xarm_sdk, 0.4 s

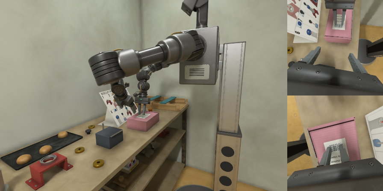R 454 15 102, 0 24 -97, 100 0 0, 26. L 448 203 187, 12 -60 -79, -98 7 -20, 90. Base. Camera -62 961 440, 46 -87 -18, -89 -46 -3
right.set_servo_cartesian([454.2, 15.0, 102.3, 179.9, -13.8, 89.8])
right.set_gripper_position(203)
left.set_servo_cartesian([448.2, 203.2, 187.2, -165.6, -35.1, -102.2])
left.set_gripper_position(698)
base.move(0.0, 0.0, 0.0)

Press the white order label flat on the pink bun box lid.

right.set_servo_cartesian([454.7, 14.1, 109.3, 180.0, -13.8, 89.8])
left.set_servo_cartesian([442.7, 247.4, 207.9, -178.0, -27.2, -72.0])
left.set_gripper_position(829)
